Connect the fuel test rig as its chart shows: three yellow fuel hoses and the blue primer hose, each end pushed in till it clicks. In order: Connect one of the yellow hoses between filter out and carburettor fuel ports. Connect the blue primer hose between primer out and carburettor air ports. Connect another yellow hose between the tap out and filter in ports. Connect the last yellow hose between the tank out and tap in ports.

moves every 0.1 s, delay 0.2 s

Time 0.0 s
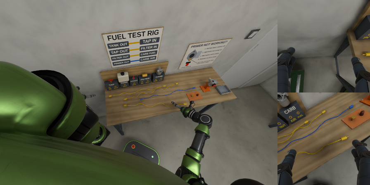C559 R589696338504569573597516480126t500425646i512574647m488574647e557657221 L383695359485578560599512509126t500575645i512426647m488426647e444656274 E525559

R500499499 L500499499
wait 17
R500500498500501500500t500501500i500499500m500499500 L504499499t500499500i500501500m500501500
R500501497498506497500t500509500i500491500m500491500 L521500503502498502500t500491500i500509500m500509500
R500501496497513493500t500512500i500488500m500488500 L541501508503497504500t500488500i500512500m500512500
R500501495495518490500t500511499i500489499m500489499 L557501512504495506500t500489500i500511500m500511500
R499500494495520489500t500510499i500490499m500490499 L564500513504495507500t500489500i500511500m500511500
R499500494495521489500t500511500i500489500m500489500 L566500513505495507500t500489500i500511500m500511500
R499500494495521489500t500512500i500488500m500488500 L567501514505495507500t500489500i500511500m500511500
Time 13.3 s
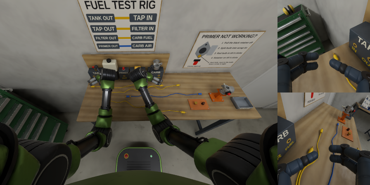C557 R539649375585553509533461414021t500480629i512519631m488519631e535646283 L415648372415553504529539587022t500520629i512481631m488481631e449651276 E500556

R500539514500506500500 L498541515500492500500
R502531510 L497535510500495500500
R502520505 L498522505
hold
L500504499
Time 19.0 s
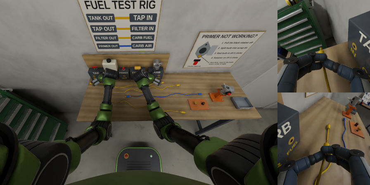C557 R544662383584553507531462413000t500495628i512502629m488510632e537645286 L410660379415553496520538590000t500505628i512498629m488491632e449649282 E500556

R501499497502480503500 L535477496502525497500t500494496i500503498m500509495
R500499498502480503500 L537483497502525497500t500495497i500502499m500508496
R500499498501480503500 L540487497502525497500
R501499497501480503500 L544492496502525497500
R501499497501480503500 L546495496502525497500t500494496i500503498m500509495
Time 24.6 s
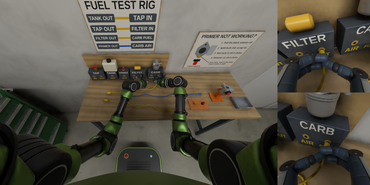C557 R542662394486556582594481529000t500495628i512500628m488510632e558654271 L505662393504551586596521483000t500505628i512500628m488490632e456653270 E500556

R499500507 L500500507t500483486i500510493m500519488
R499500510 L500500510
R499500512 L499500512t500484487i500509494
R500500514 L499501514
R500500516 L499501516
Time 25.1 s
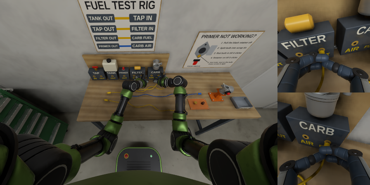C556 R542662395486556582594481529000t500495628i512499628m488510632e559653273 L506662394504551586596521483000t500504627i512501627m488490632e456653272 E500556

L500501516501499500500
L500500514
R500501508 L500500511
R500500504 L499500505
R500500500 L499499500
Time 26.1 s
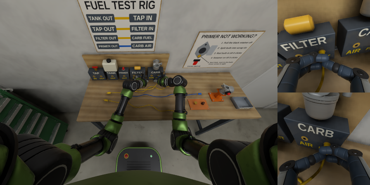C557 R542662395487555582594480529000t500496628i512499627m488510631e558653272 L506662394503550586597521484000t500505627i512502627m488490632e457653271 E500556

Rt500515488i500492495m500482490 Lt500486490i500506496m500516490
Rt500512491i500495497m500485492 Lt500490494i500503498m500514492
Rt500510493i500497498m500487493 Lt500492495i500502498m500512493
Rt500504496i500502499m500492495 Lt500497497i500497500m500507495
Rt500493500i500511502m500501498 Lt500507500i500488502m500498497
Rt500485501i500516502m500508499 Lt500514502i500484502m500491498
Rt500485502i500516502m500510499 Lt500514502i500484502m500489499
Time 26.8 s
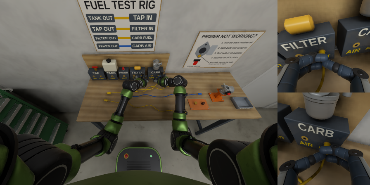C557 R542662395486555582594480529000t500495628i512501628m488510632e558653272 L505662394504550587596521484000t500505628i512499628m488491632e456653270 E500556

hold
Rm500503501 Lm500497500
Rm500501500
R500499499 L500499499
R500497497 L500497497
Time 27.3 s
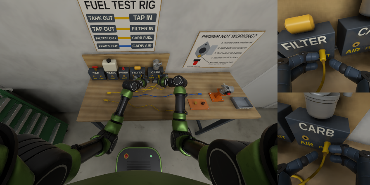C557 R541662395486555582594480529022t500480629i512518630m488519630e559653272 L505662394504550586596521484021t500520629i512482630m488481630e456653270 E500556

R500494493 L500494494
R501489488 L499490489
R503484482500501500500 L497486483
R508482476499506499500 L493483477499495500500
R513481470499513498500 L488481472499489501500
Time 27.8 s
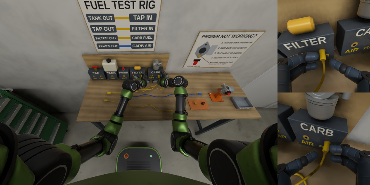C557 R542660393486555582594480529022t500480629i512519630m488519630e558654271 L505660392504550587596521484022t500520629i512481630m488481630e456653270 E500556

R519482467499519498500 L482482468498483502500
R522484465499522497500 L478483466498479502500
R524487469498524497500 L476486469497477502500
R524489474498525497500 L476488473497476502500
R523491481498525497500 L477491479497476502500
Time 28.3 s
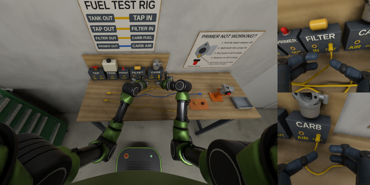C557 R549654381504557582597478510022t500480629i512519630m488519630e558656261 L500654381488552585597522500022t500520629i512481630m488481630e455655263 E500556

R522493485498525497500 L477493483497475502500
R521494487498525497500 L478493485498475502500
R521494487499525497500 L479494486498475502500
R521494487499525497500 L479494486498475502500
R521494487499525497500 L479494487497476503500
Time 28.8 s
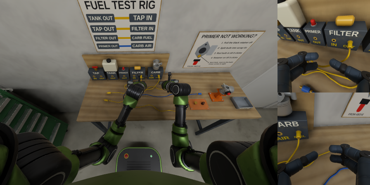C557 R558651374533559574594474478022t500480629i512519630m488519630e556657255 L490651373460555574592525531022t500520629i512481630m488481630e456656261 E500556

R521494488498526496500 L479494487497476503500
R521494488498526496500 L479494487497476503500
R521494489498525497500 L479494487497475502500
R521494488498525497500 L478494487497475502500
R521494488498525497500 L478494487497475502500
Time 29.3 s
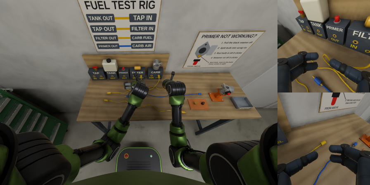C557 R568649370559558556580470448022t500480629i512519630m488519630e555657256 L481649368437555554576530558022t500520629i512481630m488481630e460654264 E500556

R521494488499525496500 L478494487497476502500
R522494488498525496500 L478494488497476502500
R522494489498525497500 L478494488497476502500
R522494489498525497500 L477494488497475503500
R522495489498525497500 L477495488497475503500
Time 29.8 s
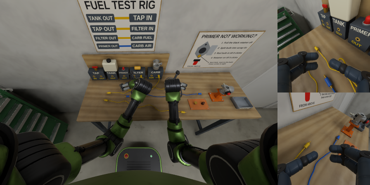C557 R577647365576556532557465426022t500480629i512519630m488519630e554656261 L472647362422555528552534578022t500520629i512481630m488481630e464652270 E500556

R522494489499525497500 L477495487497476503500
R521494489499524497500 L479495488498477502500
R515496491499518497500 L484496491499483501500
hold
hold
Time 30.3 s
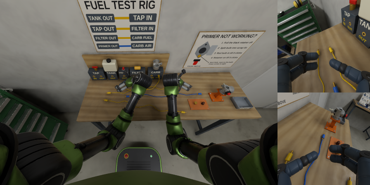C557 R586645360584554503528462412022t500480629i512519630m488519630e553654269 L463645357415553499523539589022t500520629i512481630m488481630e466649276 E500556

L499499498
hold
hold
B500499500
B500491501
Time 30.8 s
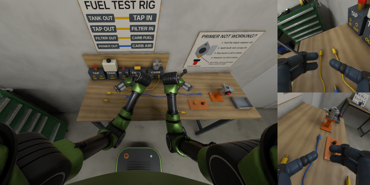C557 R588645359585553498522461411022t500480629i512519630m488519630e553654271 L462645356415553494518539590022t500520629i512481630m488481630e467648278 E500556

B501476502
B501461503
B501452503
B501451503
B501457503
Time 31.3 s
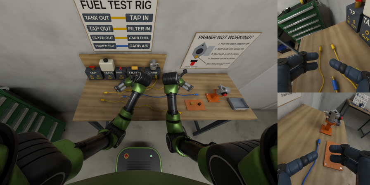C557 R589645359585552498522461411022t500480629i512519630m488519630e552654271 L463645356416553494518539590022t500520629i512481630m488481630e467648278 E500556

R496497499500500500500 B500471503
hold
hold
R494497499
hold
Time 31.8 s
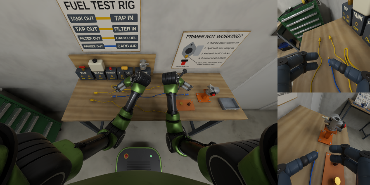C557 R586645359585553498522461411022t500480629i512519630m488519630e550653271 L460644356415552494518539590022t500520629i512481630m488481630e464649277 E500556

hold
hold
hold
hold
hold
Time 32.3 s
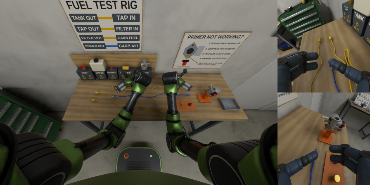C557 R587645359585553498522461411022t500480629i512519630m488519630e552653271 L462645356415553494518539590022t500520629i512481630m488481630e466648278 E500556

R498516499 L499517497500503500500
R500533499 L501533496500506500500
R500546499 L502546494500509500500
R500547499 L501547494500510500500
R501540499 L499541495500508500500
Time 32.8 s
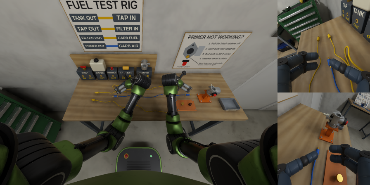C557 R588651359585553498522461411022t500480629i512519630m488519630e553654269 L462650356415553497521539589022t500520629i512481630m488481630e466650275 E500556

R501532499 L498533496500506500500
R502520499 L498521498
R501511499
hold
hold
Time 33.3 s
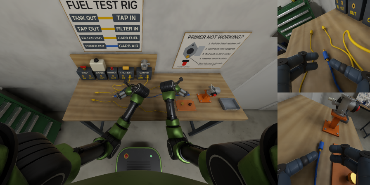C557 R588664359585553498522461411022t500480629i512519630m488519630e554656264 L462665355415552505529540587022t500520629i512481630m488481630e461653267 E500556

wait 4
R500498499
hold
hold
hold
R506504500 L496504500500494499500
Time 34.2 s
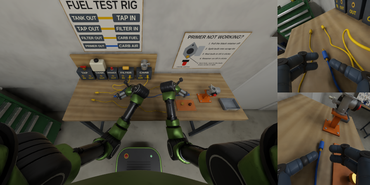C557 R588665359585553498522461411022t500480629i512519630m488519630e554656263 L462665355415552505529539587022t500520629i512481630m488481630e460654266 E500556

R511510501 L491509501500489499500
R515514501500501499500 L489513502500486500500
R514514501 L489513502501488500500
R512513501 L491512501501492500500
R509511500 L492511500
R507510500 L493510499500498500500
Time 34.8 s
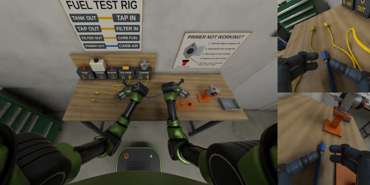C557 R592669360585552497521461411022t500480629i512519630m488519630e554656263 L459668355415553494519539590022t500520629i512481630m488481630e461653269 E500556

R505509499 L494509499
R504506499 L496506499
hold
hold
R500502499
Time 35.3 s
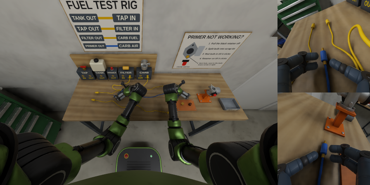C557 R595672360585552497521461410022t500480629i512519630m488519630e555656262 L457672355416553491515539591022t500520629i512481630m488481630e461653270 E500556

Rt500499501
hold
Rt500502501i500496500m500496500 Lt500496500i500504500m500504500
Rt500503501i500495500m500495500 L499502499i500505500
R499502498t500504501 L499503499t500496500i500505500m500504500
R499502498t500504501i500495500m500495500 Lt500495500i500505500m500504500
Rt500504500i500495500m500495500 Li500505500m500504500
